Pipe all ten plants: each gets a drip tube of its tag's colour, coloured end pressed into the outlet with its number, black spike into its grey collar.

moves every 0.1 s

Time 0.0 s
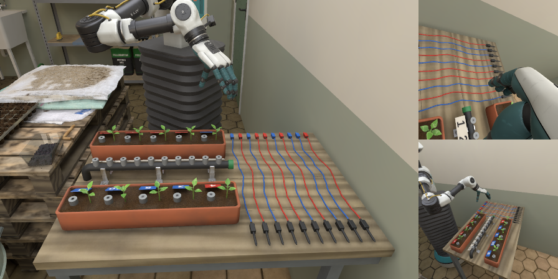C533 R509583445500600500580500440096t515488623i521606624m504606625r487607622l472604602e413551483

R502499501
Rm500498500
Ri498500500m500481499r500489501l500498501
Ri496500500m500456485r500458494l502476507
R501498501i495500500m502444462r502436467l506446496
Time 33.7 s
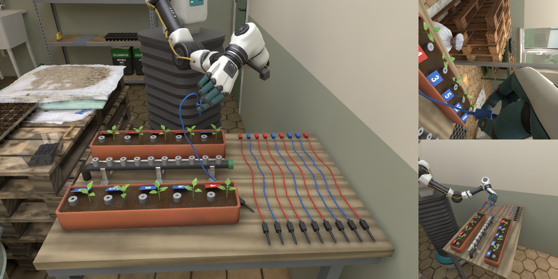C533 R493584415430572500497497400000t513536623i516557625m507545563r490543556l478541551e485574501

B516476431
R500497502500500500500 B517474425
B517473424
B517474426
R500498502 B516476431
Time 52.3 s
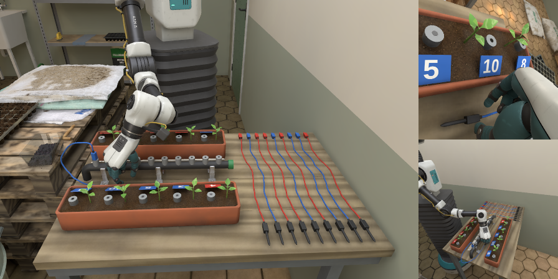C533 R442638407499598518432513427014t515526624i515567625m507544574r490540566l478539560e443586496

R501509504500501500500
R501515505
R500516505500501500500
R500512504
R500508503
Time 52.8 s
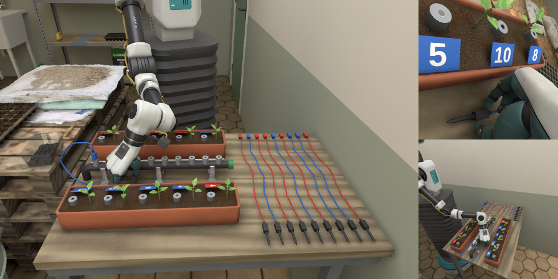C533 R442645409500598519431513428014t515526624i515567625m507544574r490540566l478539560e443586497

hold
R501500502
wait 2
R501496502t500504499i500497499
R501491502t501515496i502486496m500500498r500500498l501501498
R500483501500499499500t503525492i504476492m500500497r500500497
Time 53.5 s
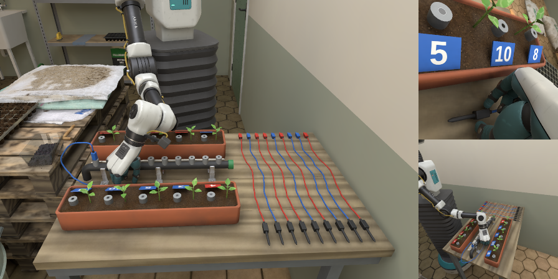C533 R442644409499598518431513428008t515531623i516563624m507544574r490540566l478539559e443587497

R499479500499497498500t503529488i505472488m500500497r500500497l501501497
R498482501498493496500t500495502i499505502m500500501r500500501l500500501
R498488501497489493500t498488504i497512504
R497493501497487491500t499487504i498512504
R497495501497486490500t499492502m500500501r500500501
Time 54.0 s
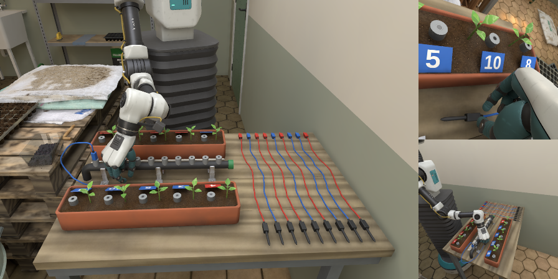C533 R441638409506599515443516419005t515532624i516561625m507544573r490540566l479539559e437590501

R497496501497485490500
R497495500496485490500
R497495500496485490500
R497496501496485490500
R497497501496485490500
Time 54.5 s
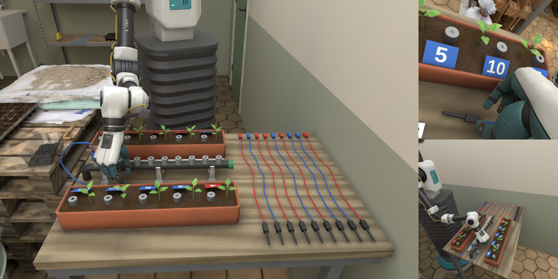C533 R440636408520597513470519406009t515530624i515564625m507544574r490540566l479540559e424592505

R497497500496485489500
R497498500497485489500
R496498499496485490500
R496499500496485490500
R496499500496485490500
